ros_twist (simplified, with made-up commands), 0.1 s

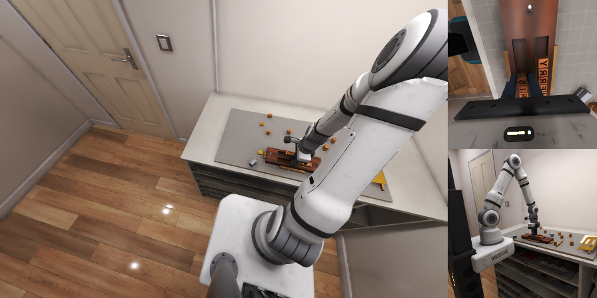R 423 -84 905, 0 0 -100, 100 1 0, 26. Base. Camera -9 168 1574, 52 14 -84, 26 -97 0

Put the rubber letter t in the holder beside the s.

twist: {linear: {x: 0.002, y: -0.001, z: 0.057}, angular: {x: 0.00, y: 0.00, z: 0.00}}
gripper: {position: 0.026}
cmd_vel: {linear: {x: 0.000, y: 0.000}, angular: {z: 0.00}}
